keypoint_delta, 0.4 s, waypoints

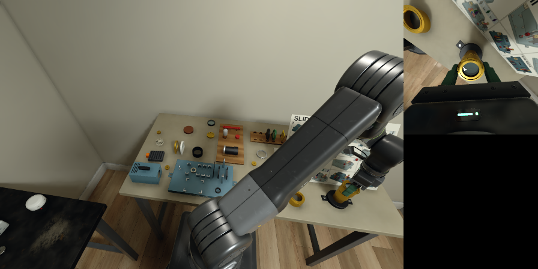R 577 647 357, -1 100 0, 78 1 63, 59. Base. Camera 751, 0 70 71, 100 0 0

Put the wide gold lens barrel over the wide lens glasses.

R500501499494500563507500439 B500500500
